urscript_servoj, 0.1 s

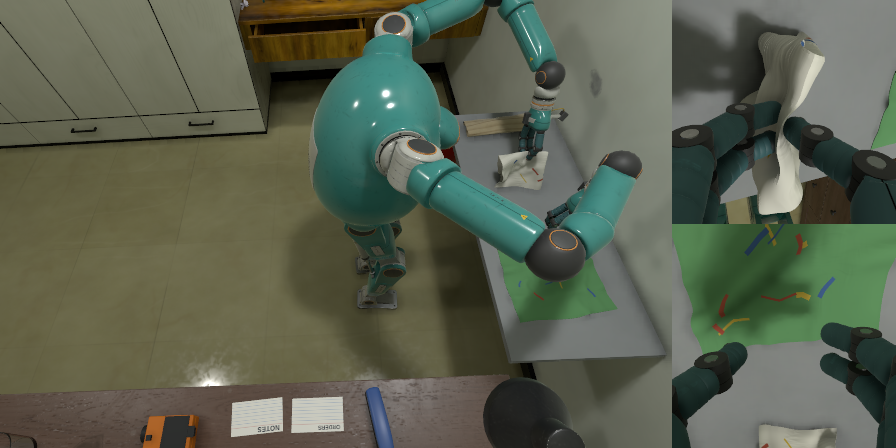R joints 86 75 -74 106 -84 85 50, 447 -277 971, -1 0 -100, -100 0 1, 50, tips 0 -34 146, 12 33 147, -12 33 147. L joints 104 48 -98 102 -72 48 -22, 443 7 937, 0 -37 -93, 2 -93 37, 0, tips 0 8 145, 12 -9 146, -12 -9 146. Torso joints 482. Base. Camera -124 -782 1840, -3 53 -85, 100 -2 -5
servoj([1.4945, 1.3009, -1.2871, 1.8489, -1.4609, 1.4769, 0.8696]) # right
rq_move(155) # right
set_thumb([0.000, -0.034, 0.146]) # right
set_index([0.012, 0.033, 0.147]) # right
set_middle([-0.012, 0.033, 0.147]) # right
servoj([1.8168, 0.8320, -1.7055, 1.7717, -1.2532, 0.8379, -0.3782]) # left
rq_move(255) # left
set_thumb([0.000, 0.008, 0.145]) # left
set_index([0.012, -0.009, 0.146]) # left
set_middle([-0.012, -0.009, 0.146]) # left
set_torso([0.482])
set_base([0.000, 0.000, 0.0000])

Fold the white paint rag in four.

set_thumb([0.000, -0.033, 0.145]) # right
set_index([0.012, 0.032, 0.147]) # right
set_middle([-0.012, 0.032, 0.147]) # right
servoj([1.7799, 0.8647, -1.6990, 1.7857, -1.2542, 0.8067, -0.4131]) # left
set_thumb([0.000, -0.013, 0.134]) # left
set_index([0.012, 0.007, 0.139]) # left
set_middle([-0.012, 0.007, 0.139]) # left
